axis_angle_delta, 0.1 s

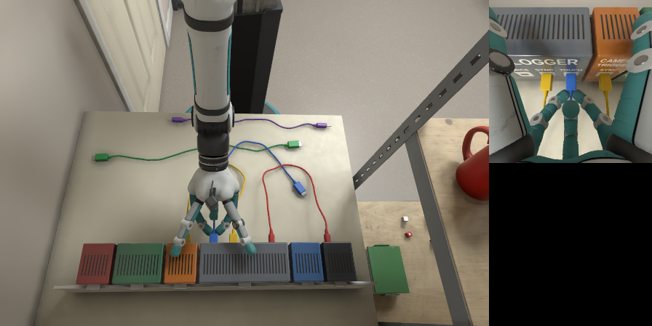R 597 -168 60, 68 -12 -73, -68 -47 -56, 88, tips 0 -124 123, 112 -36 129, 7 8 147, 13 -17 93, -9 -3 146. Base. Camera 768 -174 756, -41 13 -90, 19 98 6

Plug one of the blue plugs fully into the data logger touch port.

position: 0.6 -0.2 0.2; rotation: -0.23 -0.97 -0.07 0.8; gripper: 8.8; thumb: 0.0 0.0 -0.1; index: 0.0 0.0 0.0; middle: 0.4 0.6 0.1; ring: 0.0 0.0 0.0; little: -0.7 -0.2 0.1
